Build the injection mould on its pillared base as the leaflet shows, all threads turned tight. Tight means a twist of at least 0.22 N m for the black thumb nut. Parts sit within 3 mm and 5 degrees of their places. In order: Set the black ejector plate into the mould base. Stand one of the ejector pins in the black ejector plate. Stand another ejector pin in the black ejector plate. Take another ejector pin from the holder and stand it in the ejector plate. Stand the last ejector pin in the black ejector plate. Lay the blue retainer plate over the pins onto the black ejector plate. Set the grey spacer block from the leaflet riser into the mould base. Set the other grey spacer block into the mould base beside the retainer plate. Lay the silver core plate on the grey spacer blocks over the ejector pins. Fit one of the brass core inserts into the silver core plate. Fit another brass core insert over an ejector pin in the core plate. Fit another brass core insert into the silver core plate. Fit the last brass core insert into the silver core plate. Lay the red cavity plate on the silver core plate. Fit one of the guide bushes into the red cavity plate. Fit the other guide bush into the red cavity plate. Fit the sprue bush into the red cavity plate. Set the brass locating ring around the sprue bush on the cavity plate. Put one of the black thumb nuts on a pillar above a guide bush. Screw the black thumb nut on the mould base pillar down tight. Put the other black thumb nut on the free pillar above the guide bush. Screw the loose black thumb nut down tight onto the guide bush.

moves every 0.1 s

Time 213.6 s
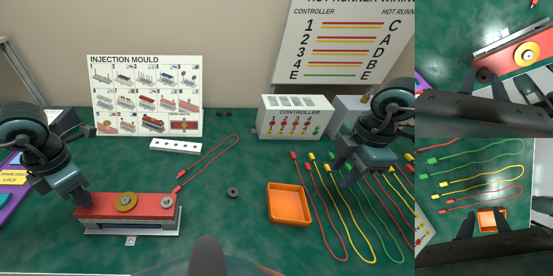C543 R580598322500600500498500400040e628532265 L428602309500600500578500437038e370530264 E500543

hold
hold
L499500500500496500500
L500499500500476500500
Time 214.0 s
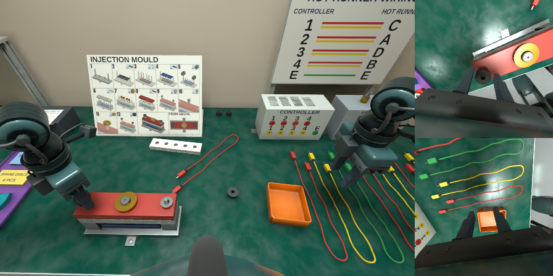C543 R580598322500600500498500400040e628532264 L428602309500600500581500442044e370530265 E500543

L500499500501454500500
L500500500501442500500
L500501500500439500500e500497500
L500500500500439500500
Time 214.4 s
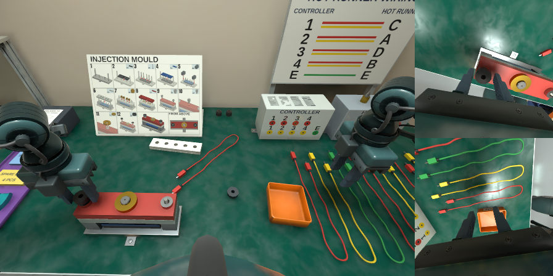C543 R580598322500600500498500400040e628532264 L429602309500600500598500520044e370530264 E500543

L500499501500439500500
L500500500500439500500
L500501500500439500500e500500501
L500500500501440500500
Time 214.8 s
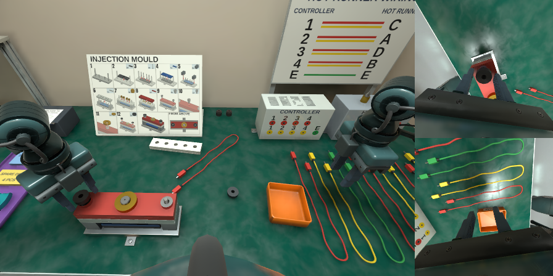C543 R580598322500600500498500400040e628533264 L429602309500600500547500588044e371531265 E500543

L500500500501440500500
L500500499500439500500e499500499
L500500500500439499500
L500500501501439500500
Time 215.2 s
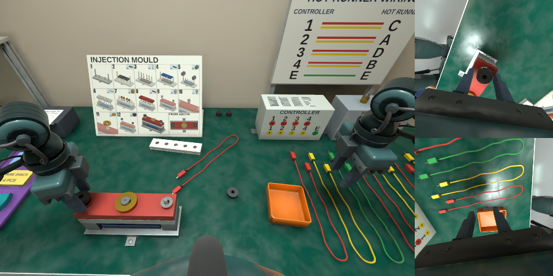C543 R580599322500600500498500400040e628532265 L429602309500600500462500593044e370531264 E500543

L500500500501439500500e500499499
L500500500500440500500
L500500500500440500500
L500500500500439500500e500499501
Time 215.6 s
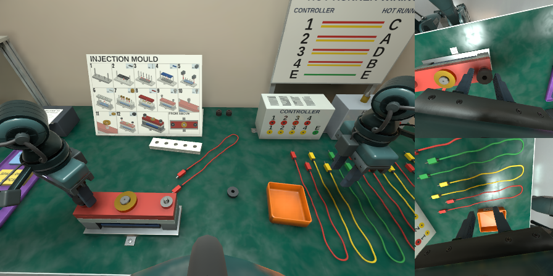C543 R580598322500600500498500400040e628532264 L428601309500600500409500541044e370531264 E500543

L500500500501439500500
L500500500500439500500
L500501500500440500500e500500500
L500500500500440500500
